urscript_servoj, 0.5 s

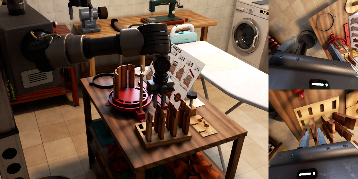R joints 108 43 -127 103 -64 7 -107, 511 -359 978, -1 -1 -100, 96 -27 0, 26. L joints 144 38 -128 116 -72 36 -161, 450 310 1219, 0 0 -100, 65 -76 0, 110. Torso joints 804. Base. Camera -183 -1204 1681, 48 72 -50, 84 -55 1
servoj([1.8808, 0.7564, -2.2088, 1.7922, -1.1230, 0.1293, -1.8760]) # right
rq_move(194) # right
servoj([2.5166, 0.6719, -2.2380, 2.0286, -1.2585, 0.6260, -2.8014]) # left
rq_move(0) # left
set_torso([0.804])
set_base([0.000, 0.000, 0.0000])

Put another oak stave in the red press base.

servoj([1.7989, 0.7728, -2.1519, 1.7732, -1.1300, 0.0753, -1.9065]) # right
rq_move(255) # right
servoj([2.5178, 0.6715, -2.2387, 2.0255, -1.2600, 0.6284, -2.8048]) # left
set_torso([0.803])
set_base([0.000, 0.000, -0.0002])
